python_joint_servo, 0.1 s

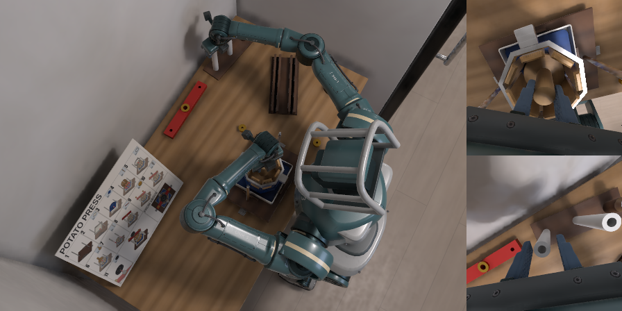R joints 98 33 -98 50 -91 79 -144, 662 -329 138, 24 -8 -97, -32 -95 0, 41. L joints 110 12 -95 119 -74 80 74, 285 -18 142, 0 0 -100, -51 -86 0, 31. Torso joints 340. Base. Camera 97 436 1607, 19 -28 -94, -87 -50 -3
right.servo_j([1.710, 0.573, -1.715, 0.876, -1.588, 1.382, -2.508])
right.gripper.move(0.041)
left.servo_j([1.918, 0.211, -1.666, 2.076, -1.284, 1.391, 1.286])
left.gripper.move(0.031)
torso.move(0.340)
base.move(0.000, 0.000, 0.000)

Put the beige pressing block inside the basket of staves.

right.servo_j([1.711, 0.576, -1.717, 0.883, -1.592, 1.380, -2.503])
right.gripper.move(0.038)
left.servo_j([1.917, 0.211, -1.668, 2.077, -1.286, 1.389, 1.287])
left.gripper.move(0.042)
